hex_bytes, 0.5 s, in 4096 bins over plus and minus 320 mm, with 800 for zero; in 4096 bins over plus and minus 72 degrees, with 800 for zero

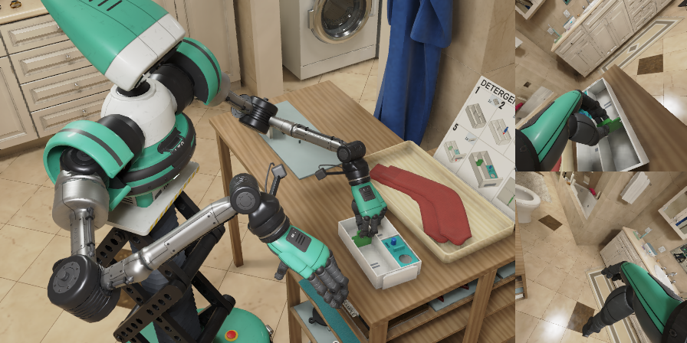R 38 807 685, 0 100 0, 92 0 -40, 96, tips 15 -12 123, 21 106 124, 4 106 125, -13 107 122, -28 104 102. L 210 1128 1130, 0 100 -2, -38 1 93, 4, tips 15 -35 124, 24 -53 125, 6 -55 125, -10 -43 56, -22 -42 51. Base. Camera 1196, -4 62 78, 100 7 0

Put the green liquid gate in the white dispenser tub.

8008008008008008000008008008008008008008008008008008008008008008007FF802821800800800FF1801807801800800800800800800800800800800800800800800800
